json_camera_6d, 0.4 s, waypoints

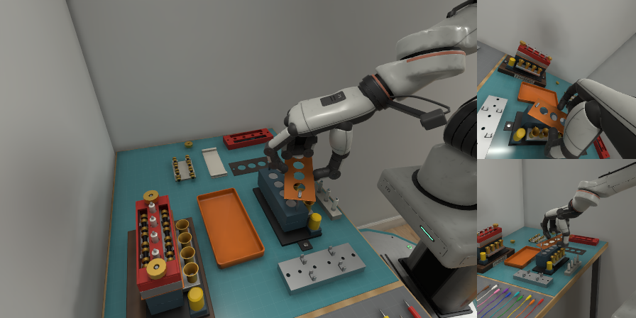R 124 33 551, -15 79 59, -98 -18 -1, 30, tips 23 32 157, 24 102 158, 9 64 90, -15 61 80, -32 60 73. Base. Camera 462, 1 -81 -59
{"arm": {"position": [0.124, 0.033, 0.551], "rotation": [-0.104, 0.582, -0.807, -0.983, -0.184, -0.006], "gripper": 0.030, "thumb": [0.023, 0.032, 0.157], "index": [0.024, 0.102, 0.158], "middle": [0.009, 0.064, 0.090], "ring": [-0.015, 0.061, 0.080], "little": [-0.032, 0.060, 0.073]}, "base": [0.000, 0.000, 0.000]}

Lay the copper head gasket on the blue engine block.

{"arm": {"position": [0.112, 0.032, 0.551], "rotation": [0.089, 0.574, -0.814, -0.983, -0.079, -0.164], "gripper": 0.015, "thumb": [0.024, 0.044, 0.154], "index": [0.026, 0.089, 0.153], "middle": [0.009, 0.064, 0.090], "ring": [-0.015, 0.061, 0.080], "little": [-0.031, 0.060, 0.073]}, "base": [0.000, 0.000, 0.000]}
